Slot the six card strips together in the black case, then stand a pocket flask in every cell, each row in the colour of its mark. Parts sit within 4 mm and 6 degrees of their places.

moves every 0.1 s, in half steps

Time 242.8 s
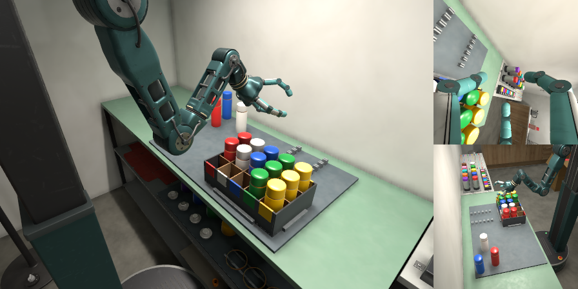C531 R552576439588546488527431433075t500454652i540523652m460523652e470580399

R483526472542550527500
R478526476543550530500
R474526481541550531500
R470526483541550531500
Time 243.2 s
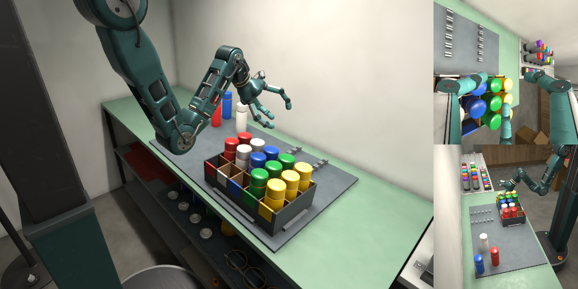C531 R547583434570568477510458410075t500454652i540523652m460523652e471580399

R465526490541550531500
R462524495540550532500
R461522503539550534500
R461518508539550534500
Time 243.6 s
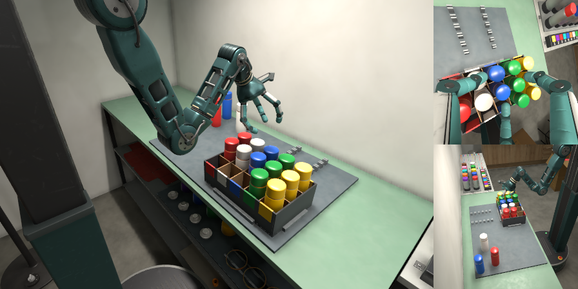C531 R539588433543588479483485403075t500454652i540523652m460523652e473580399

R458514513538550536500
R456510517538548536500
R459504520538546536500
R463500522535544534500
